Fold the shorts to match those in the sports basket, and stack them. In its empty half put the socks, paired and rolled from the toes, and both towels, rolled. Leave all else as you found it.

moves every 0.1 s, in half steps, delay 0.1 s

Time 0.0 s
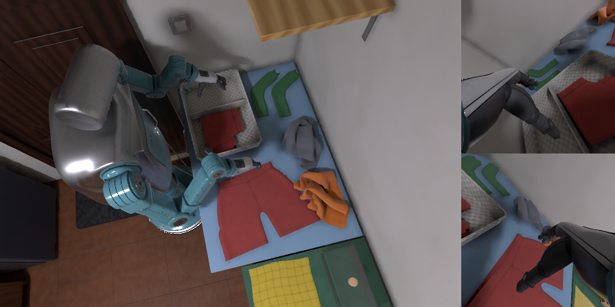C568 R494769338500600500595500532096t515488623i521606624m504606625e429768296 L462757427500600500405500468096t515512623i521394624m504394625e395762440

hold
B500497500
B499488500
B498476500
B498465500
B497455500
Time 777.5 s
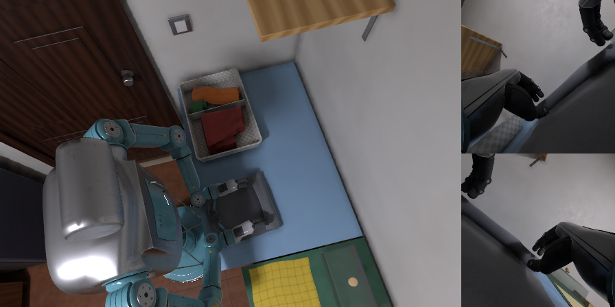C568 R512801289575561525558421519027t515526624i521568626m504568625e463754210 L497801331575561526443580481028t515475624i521432625m504432625e422752370

R498474499493500523500 L498474499493500523500
R500470500491500527500 L499470502491500529500
R500474500491500529500 L502474501490502530500e510472535
R502482501490500530500 L504482501490502530500e512474527
R504490501490500530500 L506488502490500530500e512478521
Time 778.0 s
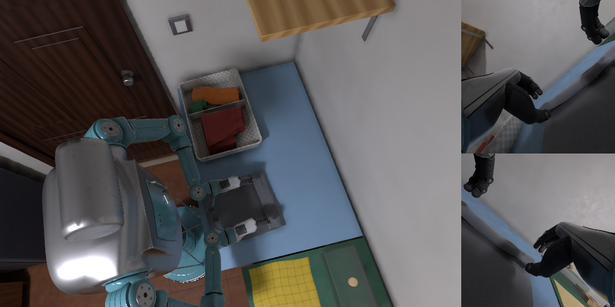C568 R511796289561577520573436524038t515521624i521573626m504573625e466750204 L497796331560577520427564476038t515480624i521427625m504427625e423748377

R508492502490500530500 L508492502490500530500e511480518
R510494503490500530500 L510496503490500530500e514480515
R511494504490500530500 L511496504491500529500e517480514
R513496504490500530500 L513496504490500530500e518478510
R517496505490500530500 L517496505490500530500e520476509
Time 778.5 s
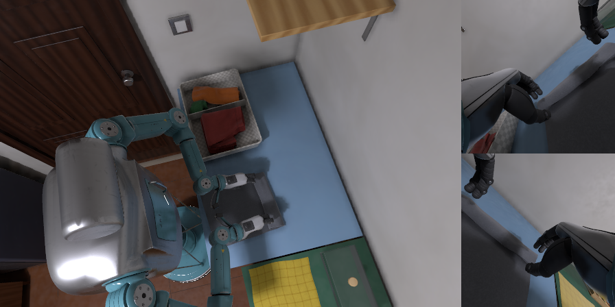C568 R513795289534593511588464530038t515520624i521573626m504573625e473745204 L499795332534593512412536471038t515480624i521427625m504427625e427741382

R518496508490500530500 L521496507490500530500
R521498507490500530500 L523498507490500530500
R523498507490500530500 L525496508488500530500
R525498508490500530500 L525498508490500530500
R529498509490500530500e533472529 L527498509490500530500
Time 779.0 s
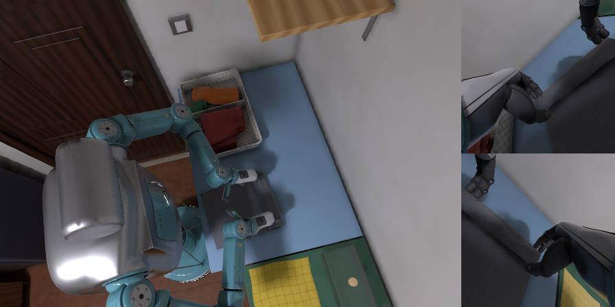C568 R518795291508600502594492532038t515520624i521573626m504573625e480739210 L503795333507600503405508469038t515480624i521427625m504427625e433735383

R527498509491500529500e531472529 L529498509491500529500
R522498509495500523500 L523498507491500522500
R515500505495500515500 L515500505495500515500
L508500501498500506500
R502500501499500502500 L502500501
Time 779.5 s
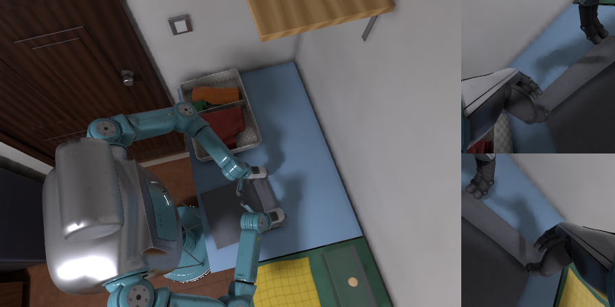C568 R522794293490599496594510532038t515520624i521573626m504573625e485735215 L508794335490599497406490469038t515480624i521427625m504427625e438732381

hold
hold
R510502503t500499500i500501500m500501500 L510502503t500501500i500499500m500499500
R520506504 L519506506
R527512509 L529512509
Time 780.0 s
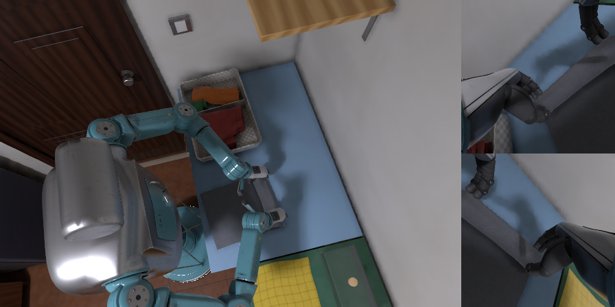C568 R524795293490599497594511532039t515520624i521574626m504574625e486735216 L510795335490599497406490469039t515480624i521426625m504426625e439731380

R530518510 L530518510
R523522507 L523522507
R511524504501500498500 L511526504e506502489
R504530501 L504530501
R502534501 L502532501
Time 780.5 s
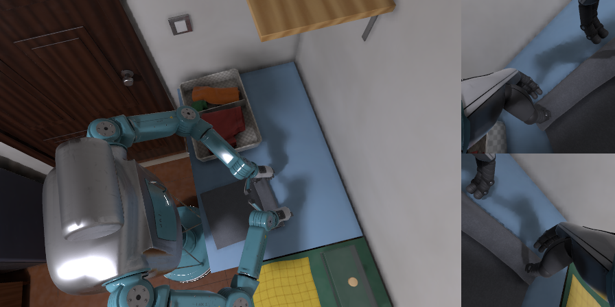C568 R529801295490599497594510532039t515520624i521574626m504574625e485736221 L515801337490599497406490469040t515480624i521426625m504426625e441732376

R500532500 L500532500
R498526499 L500526500
R500514500 L500514500
hold
hold
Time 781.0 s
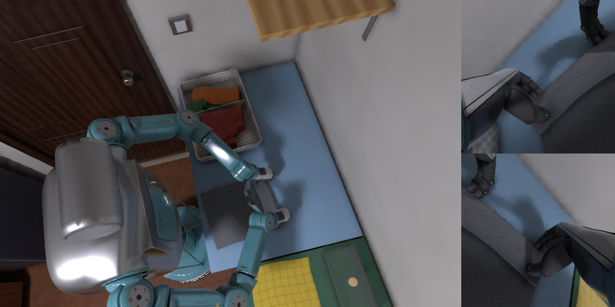C568 R529806295490599497594510532040t515520624i521574626m504574625e484738222 L515806337490600497406490469040t515481624i521426625m504426625e440734374

Rt501500500
hold
Lm500499500
R500502500 L500502500t501501500
hold
R498504499 L500504500
hold
R500502500 Lt501500501
Rt500499500
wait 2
Rt500503500i500497500m500497500 L498502499t500496500i500502501m500502501
R498502499t500505500i500494500m500495500 Lt500494499i500504500m500504500
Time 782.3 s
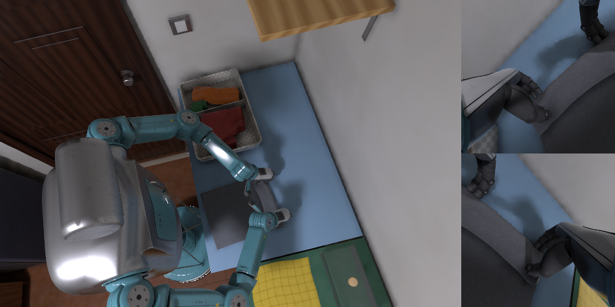C568 R529806295490599497594510532040t515519624i521574626m504574625e484738222 L515806337491600497406490469040t515481625i521426625m504426625e440734374

R496502499m500495500 L496504499t500493499i500505500m500505500
R497502497t500505500i500494500m500495500 L494504498i500507500m500505500
R497502497t500505500i500494500m500495500 L494502498m500505500
R496504499i500494500m500495500 L496502501t500496500i500506500m500505500
R496504499t500505500i500494500m500495500 L496504501i500507499m500505500
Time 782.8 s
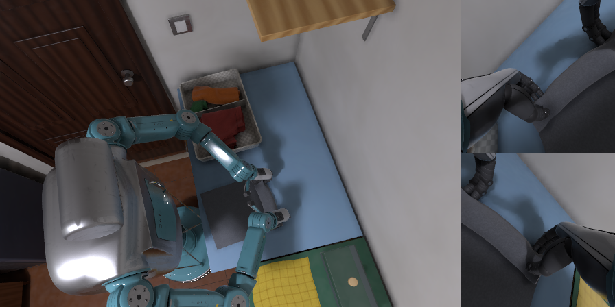C568 R528806294490599497594510532028t515524625i521567626m504568625e483739221 L514806337491600497406490469028t515475624i521432626m504432625e440735374

R494502498t500505500i500494500m500495500 L494504498t500497500i500507499m500505500
Rt500506500i500493500m500495500 L494502498499500502500t500496500i500506500m500505500
R494504498t500506500i500493500m500495500 L494502498t500496500i500505500m500505500
R494504498t500506499i500492499m500494499 L496504501t500496500i500505500m500505500
R495504496t500507499i500492499m500494499 L494504500t500495500i500507500m500506500
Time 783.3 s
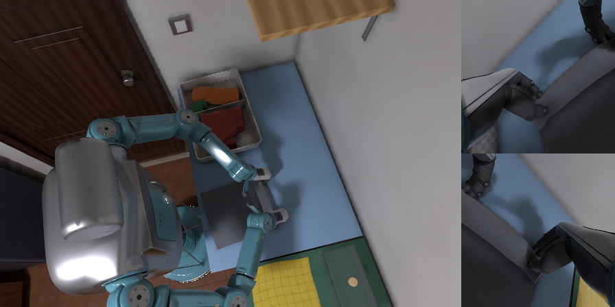C568 R527806294491600497594510532016t515528625i521559626m504560626e483739221 L513806336490599496406489469017t515471624i521440626m504438626e439735375

R495504496t500507500i500492499m500494500 L494504498t500494500m500506500
R494504498t500502500i500492499m500495500 L494504498t500493499i500508499m500506499
R494504498i500497498m500494499 L494504500t500497499i500509498m500507499
R492506498m500492499 L492506499i500505499m500508499
R492504498i499499499 L494504500
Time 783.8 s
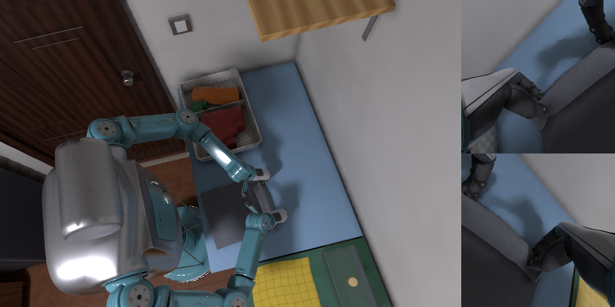C568 R526806294491600497594510532011t515528626i522553626m504555626e483739220 L512806336490599496406489469011t515471625i521445627m504443627e439735375

Rm500493499
Rt501512497i499495498m500496497 Lt501485497i499510497m500505497
Rt502522494i499488496m501493496 Lt502475492i498516493m501508495
Rt503531489i499483493m501490494 Lt503468488i498521490m501511493
R501502498t503531488i499482492 Li498520491m501511494
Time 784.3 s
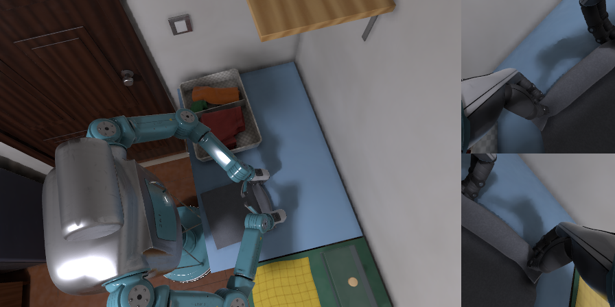C568 R525806294491600497594510532006t515531625i521553626m504552626e483739219 L511806336490599496406489469007t515470625i520449626m504447626e438735376

Ri497483492 Lm500510495
Rt502529488
Rm502490495 Lt503470489m500510495
Rt503528489i498483492 Li498519491m501510495
hold
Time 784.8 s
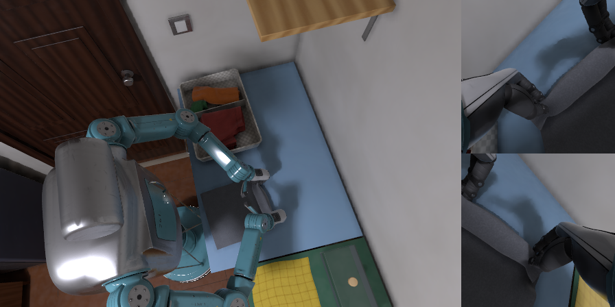C568 R525806294491600497594510532002t515534624i522551625m504551626e483739219 L511806336490599496406489469005t515469625i521450626m503448626e438735376

Li498520491m501511495
R500502500501500498500m499489494 L499502502501500496500t503469488
R502498501502500492500 L499498502503498490500
R504492501505500485500 L501494503505498485500
R504486501508500475500t502528489 L503486503510500476500
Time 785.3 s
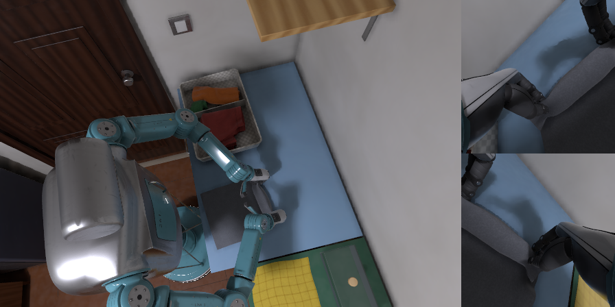C568 R525805293494600498595506532000t516535624i524551625m503549626e482740218 L511805336494600498406494468005t514469625i521450625m503449626e437736376

R504484501510500470500i495483492 L501482503512500470500
R499484502510500468500 L500482500510500468500
R498486499510500468500 L498486499511500466500t504469488m502510495
R496488499510500468500t503527489i498481492m502490495 L496490499511500466500
R494492498510500468500i498480491 L494492498510500468500e481518500
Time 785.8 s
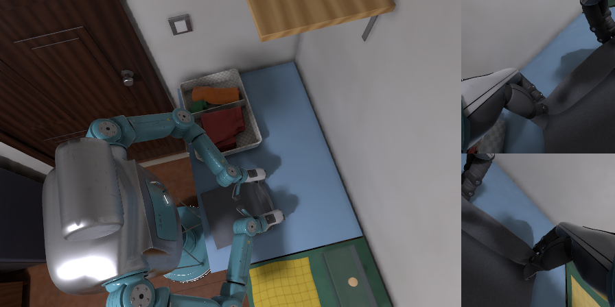C568 R526802294518598506593481531000t515537624i521552626m503549625e478743213 L512802336518598506407519469004t514468625i521450626m503449626e433739378

R490494497510500468500 L492494498510500468500i498521490m502511494e484516499
R490494497510500468500m502489494 L489494496510500468500e481520494
R489494496511500466500t502528488 L487494496511500466500e480522491
R487498496511500466500i496480491 L487496496511500466500
R483500495510500468500e474518496 L485500495510500468500
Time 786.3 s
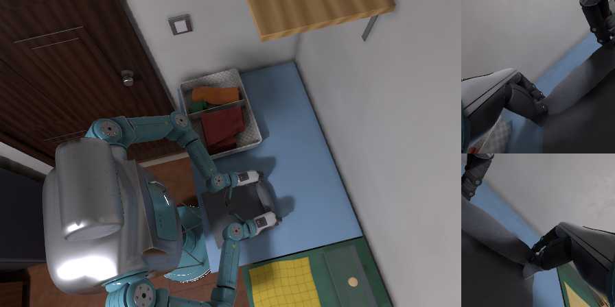C568 R525799294546588515583452528000t516537625i523552626m502548626e471749210 L511799336546587515417549472004t515467625i521449626m505449627e427744378

R485500495510500470500e479514500 L485500495510498470500
R487500496508500475500 L487500496508498475500
R489502496505500483500 L490502497505500483500
L494502498
hold
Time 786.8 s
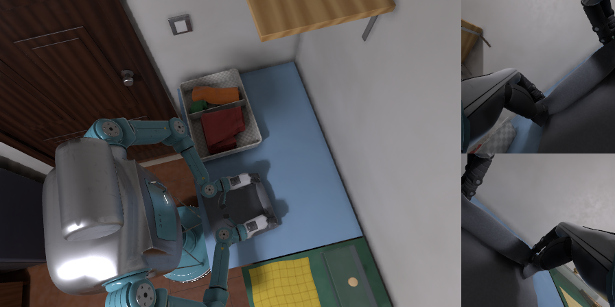C568 R522798293566572522569431523000t516537624i522552626m502549626e465753209 L508799335566572522432569476003t515467625i522448626m505448627e424749374

L500500500503500499500
hold
L500500500500500500500
hold
R496502499501500496500 L498500499501500496500
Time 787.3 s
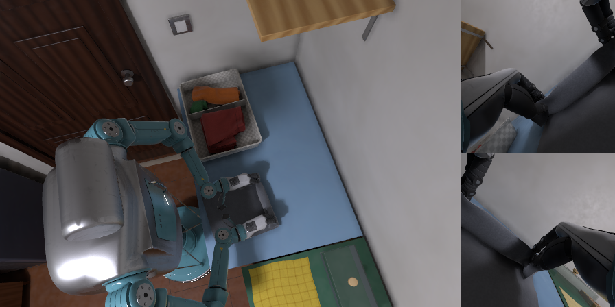C568 R522798293566572522568431523000t516537624i522552626m502549626e465753209 L508799335566572522432570477003t515467624i522448626m505448627e424749374

R490502497503500490500 L492502498503500490500
R485506495505500483500 L485506495505500485500
R481506494507500477500 L479508493507500479500
R477510495506498481500i497479490 L480508491506500481500
R477508493504498487500 L480508491504500487500
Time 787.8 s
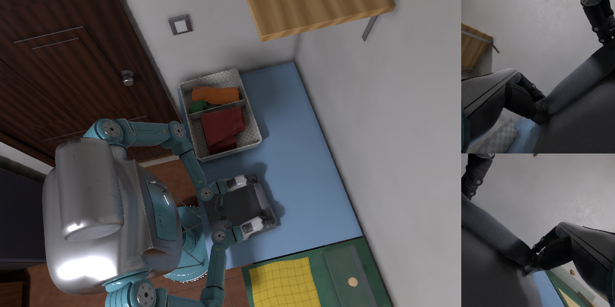C568 R519799292574562525559422520000t516537624i522552626m502549626e461755210 L505799334574563525441578480003t515466624i522448626m505448627e421752370

R479508493 L479506493
R479508493 L479508493
R479508493 L479508493
R479508493 L481510494
R481508494 L481510494e496502499
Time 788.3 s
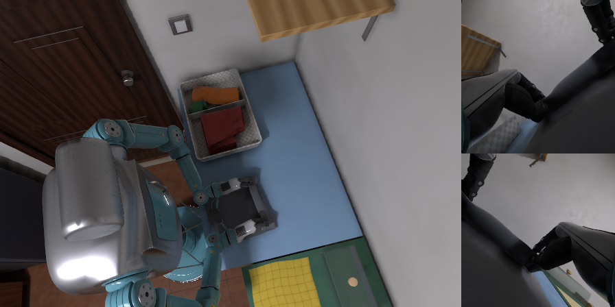C568 R514801290576559526556419519000t515538624i521553626m502549626e459756210 L500801332576559526444581481003t515466624i522448626m505448627e419754369

R481510494 L479508493
R481510494 L479508493
R479508493 L479508493
R483506495 L485508495
R489506496 L489506496
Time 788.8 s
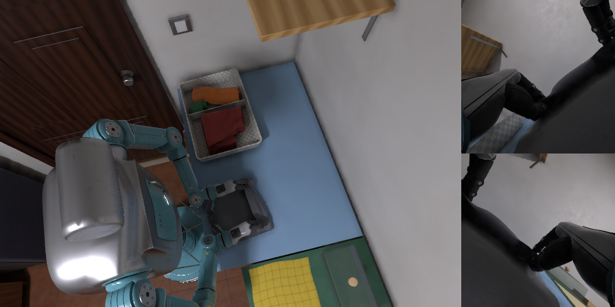C568 R509803288576559526556419519000t515538624i521553626m502549626e456757209 L495803330576559526444581481003t515466624i522448626m505448627e417755368

R494504498 L492504498
R496502499
hold
hold
hold
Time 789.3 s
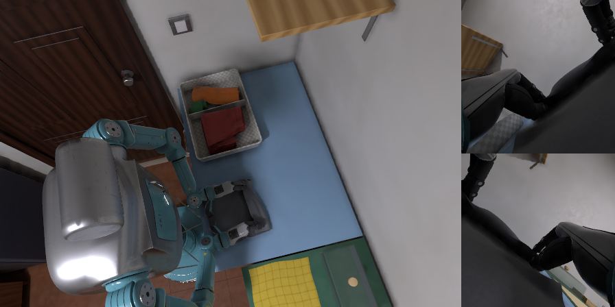C568 R507804288576559526556419519000t515538624i521553626m502549626e455758208 L493804330576559526444581481003t515466624i522448626m505448627e416756368

Rt503526489i498479491m503490495 L500498500t503472489i497521490m500511493
R500498500t502516494i499489495m502497497 Lt502482494i499511495m500504496
R500496500t501500498i500504499m502509499 L500496500t500497499i499495500m500492499
R500496500t500492500i499511500m502514500 L500496500t500505500i499492498m501489498
R500496500t500490500i500516500m501514499 L500496500t500507500i498488498m500489498
R500496500t500490501i500512499m501512500 L500496500t500508500i499489498m500491499
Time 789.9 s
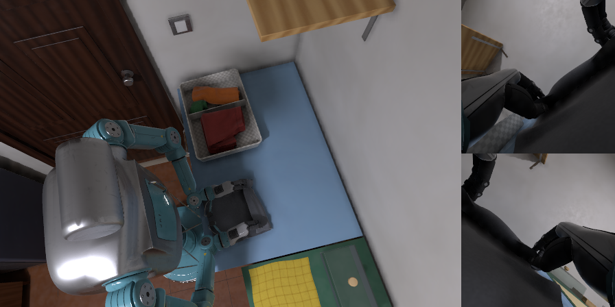C568 R507803288576559526556419519015t515532624i521562626m504561626e455757208 L493803330576559526444581481016t515469624i521440625m504438625e416756368

R497496497t500496501i500504499m501505500 L496496499t500504500i500493500m500496500
R493496496t500499500 L492496498t500501500i500499501m500500501
R489498496t500501500i500498500m500499500 L489498496
R488498498 L489498496t500499500
R489498496i500499500e503498499 L489498496t500499500
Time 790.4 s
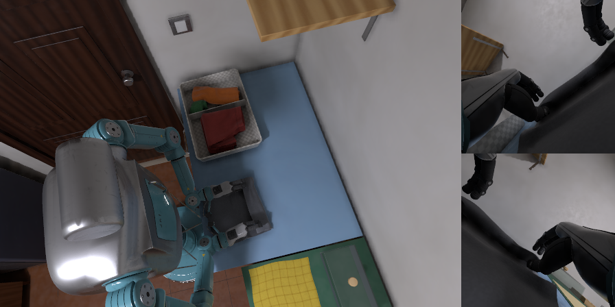C568 R505802287576559526556419519023t515528624i521566625m504566625e454757207 L491802329576559526444581481023t515473624i521434626m504435625e415756369

R490498497 L489498496
R494498498
hold
hold
hold
R500492500498502506500t500494500i500506500m500505500 L500492500498500506500t500506500i500495500m500494500
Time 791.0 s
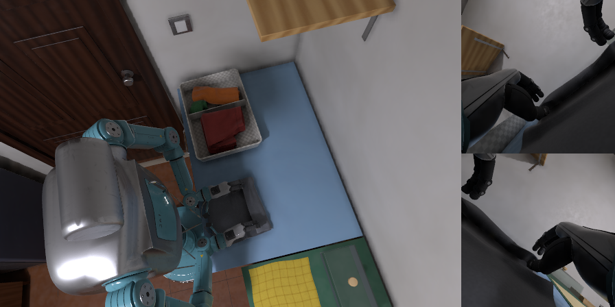C568 R504802286576559526556419519022t515528624i521566625m504566625e455757206 L490802329576559526444581481023t515472624i521434626m504435626e415756369

R498484499496502513500t500491500i500509500m500509500 L498482499496500513500t500509500i500491500m500491500
R498474499493500521500m500508500 L500472500493500521500i500492500
R500468500491500527500 L501468503491500527500e509478537
R504470501491500529500 L502472501491500529500e512478533
R504476501491500529500 L504478501491502529500
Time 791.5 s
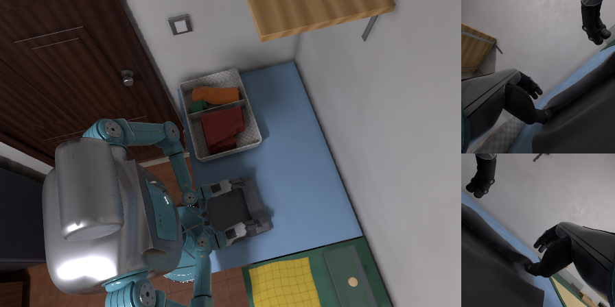C568 R503798286568570522567429522039t515520625i521574625m504574625e456755202 L489797329567570523433571477039t515480624i521426626m504426626e415753375

R506484502490500530500 L506484502490502530500
R508488502490500530500 L508488502490500530500
R510492503490500530500 L510492503490500530500
R513492504491500529500 L513494504490500530500
R517494505490500530500e534482511 L515494505490500530500e524478512
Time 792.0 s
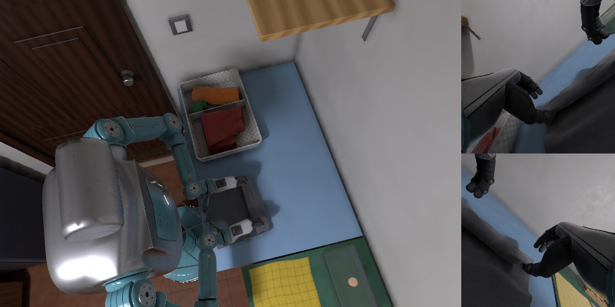C568 R504794287544589514584454528040t515519624i521574625m504575625e462750200 L490794329543589514415545472040t515481624i521426626m504426626e419748381

R519494506490500530500 L519494506490500530500
R521494507490500530500 L523494507490500530500
R522496509490500530500 L523496507490500530500
R527496509490500530500 L527496509491500529500
R530498510490500530500 L529498509490500530500
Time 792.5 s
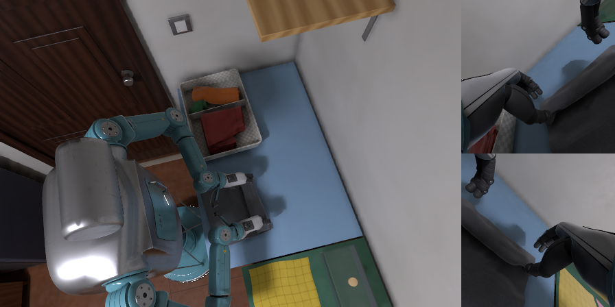C568 R509793288518598506593481531040t515519624i521574625m504575625e471746205 L494793330517598506407518469040t515481624i521426626m504426626e425742382

R532498510490500530500 L530498510490500530500
R532498510491500529500 L532498510491500529500e535474495
R527498509492500525500 L529498509493500523500
R521498507495500517500 L521498507493500517500
R511498504497500510500 L510500503495500509500
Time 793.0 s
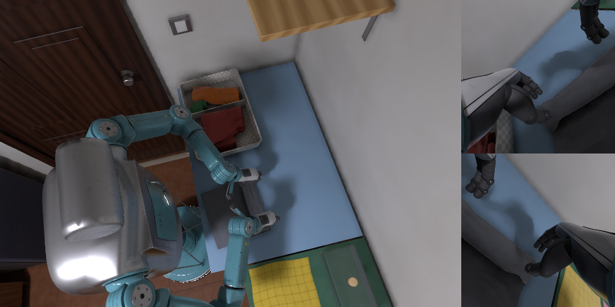C568 R515793290495600498595506532040t515519624i521574625m504575625e478742211 L501793332494600499405494468040t515481624i521426626m504426626e432737381

hold
R500500500
hold
hold
R498510499 L500508500
R496518499 L498518499
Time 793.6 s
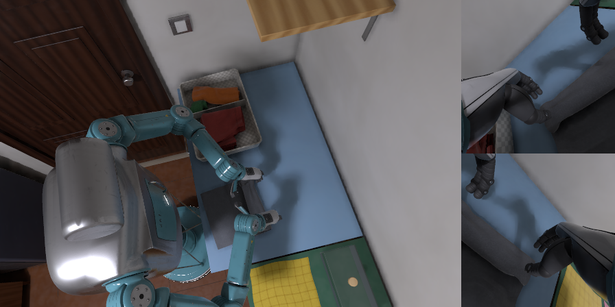C568 R516793291490599496594510531040t515519624i521574625m504575625e479742213 L502793333491599496406490469040t515481624i521426626m504426626e433737381

R496530499e494504498 L498530499502500501500
R498538499502500501500e494506500 L498538499
R498542499e491510501 L498542499
R498542499 L498542499
R500534500 L500534500500500500500
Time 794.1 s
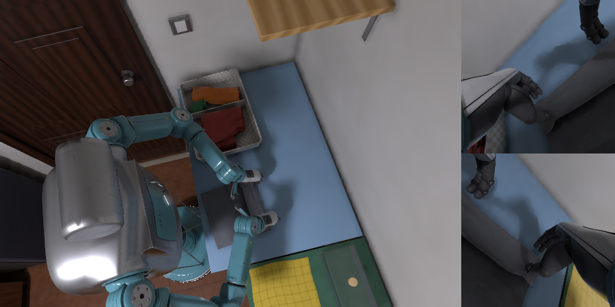C568 R515802290490599497594510531040t515519624i521574625m504575625e477744213 L502802333490599497406490468040t515481624i521426626m504426626e432740378

R500524500 L500524500
R500512500 L500512500
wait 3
L500502500
hold
L500504500
Rt500501500 Lt501500501
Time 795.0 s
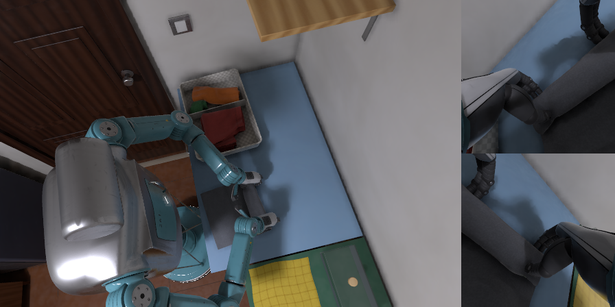C568 R515806290490599497594510532040t515519624i521574625m504575625e476745214 L502806333490599497406489469040t515481624i521426626m504426626e432741377

hold
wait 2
Rt500502500i500499500m500498500 Lt501497500i500502500m500502500
Rt500505500i500495500m500495500 Lt501494500i500506500m500506500
R498502499 L498502499
R496502499t500505500i500495500m500495500 L496502499t500494500i500506500m500506500
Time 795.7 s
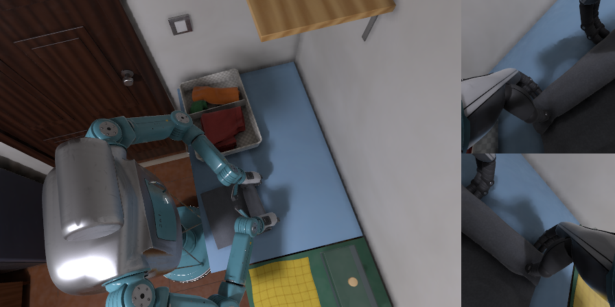C568 R515806290490599497594510532038t515520624i521573625m504573625e476745214 L501806333490599497406489469037t515479625i521428626m504428626e432741377

R497502497t500505500i500495500m500495500 L496504499t500493500i500506500m500506500
R497502497t500505500m500495500 L496504499i500506500m500506500
R497502497t500505500i500495500m500495500 L496502499t501493500i500506500m500506500
R497504497t500506500i500495500m500494500 L496502501t501492499i500506499m500506499
R497504497t500506500i500495500m500494500 L496504501t501491499i500506500m500506500
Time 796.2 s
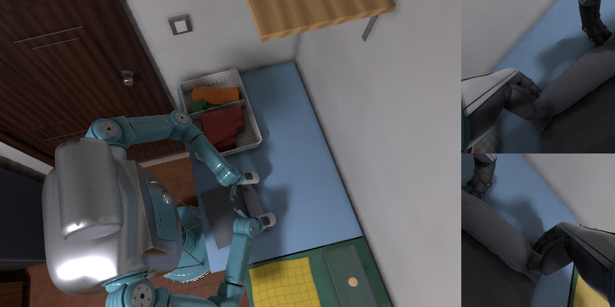C568 R514806290490599497594510532026t515525625i521565625m504566626e476745213 L500806332490599497406489469021t514473625i521437626m504438626e431742377

R497502497t500507499i500495500m500493499 Lt501491499i500506500m500506500
R495502496t500503499i500494500m500493499 L496504501t501497499i500505500m500505500
Ri500494500m500493499 L496504501i500507499m500506499
R496504499i500493499m500493499 L496504499i500508499m500506499
R494504498i500493499m500493499 L494504498m500506499
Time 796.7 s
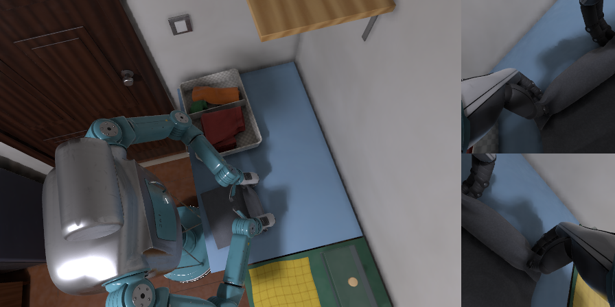C568 R513806290490599497594510532016t516528625i521558626m504559626e475745213 L500806332490599497406490468012t515471625i521443626m504445626e431742378

R495502496i500494500m500493499 L492504498i500507499m500506500
R495502496i500495500m500493499 Li500508498m500506499
R495504496i500494499m500494499 L494504500i500503499m500504499
Ri500493498m500493499 Lt501486497i499508497m501504497
Rt500506499i500496499m501497499 Lt502476493i498514494m501507496
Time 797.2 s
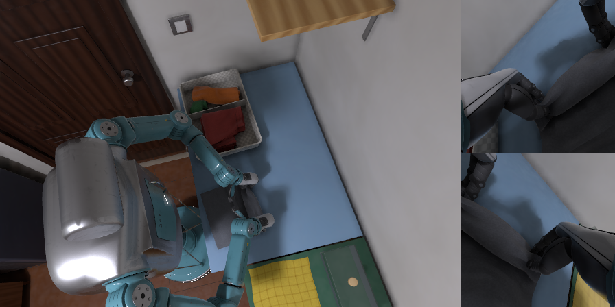C568 R512806289490599497594510532010t515527625i521552626m504552626e475746212 L499805331490599497406490469010t515473625i522448626m504449626e430742378

Rt501517496i499490496m501495497 Lt503468488i498519491m501510494
R498502499t502527492i498485493m501492495 Lt503470489
Rt502530490i497482492m501490495
hold
Rt503528490i498482492 Li499519491
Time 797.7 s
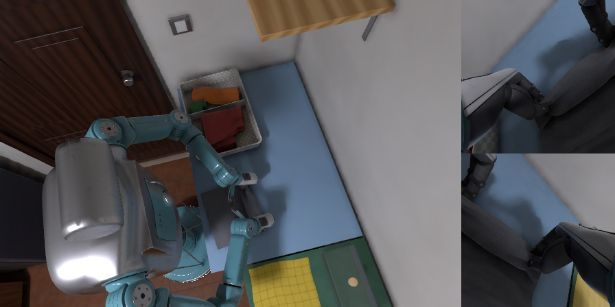C568 R512805290490599497594510532004t515530624i521549625m505550626e475746212 L498806331490599497406490469005t515469624i520449626m504449626e430742378

Rt503529489i497482491m499489494 Lt503471489
hold
R499504497t503530489m501488494
Rm503489495 Lm501511495
R501504498i497481491
R504502499 L504504501
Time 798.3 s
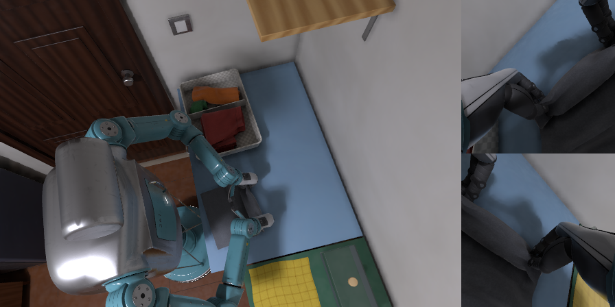C568 R512805290490599497594510532003t515531625i521549625m502549626e475746212 L498806331490599497406490468005t516469625i522449626m504449626e430742378

R511500499499500497500 L510502503
R520500502499500496500t503531488 L517498507501500498500i497519491
R528498505501500496500 L524498510501500496500
R529496507501500496500 L528498511502500494500
R529496507502500494500 L528496511502500494500
